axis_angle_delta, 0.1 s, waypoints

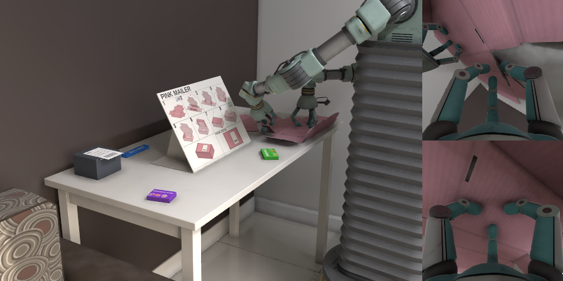R 477 -114 762, 1 0 -100, -10 99 0, 43, tips 0 -29 133, 27 15 133, -25 14 133. L 552 97 809, 7 -69 -72, -6 71 -70, 22, tips 0 24 147, 12 -7 147, -17 -10 147. Base. Camera -510 1855 1373, 59 -75 -30, -79 -61 0

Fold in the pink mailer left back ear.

right position: -0.1 -0.1 -1.7; rotation: -0.93 0.29 0.22 0.5; gripper: 5.1; thumb: 0.0 -0.2 0.4; index: -0.3 0.4 0.5; middle: -0.8 0.4 0.3
left position: 0.0 0.2 -0.4; rotation: -0.24 0.97 -0.02 0.2; gripper: 1.4; thumb: 0.0 -0.1 0.0; index: -0.6 0.4 0.0; middle: 0.5 0.3 0.0
base: 0.0 0.0 0.0
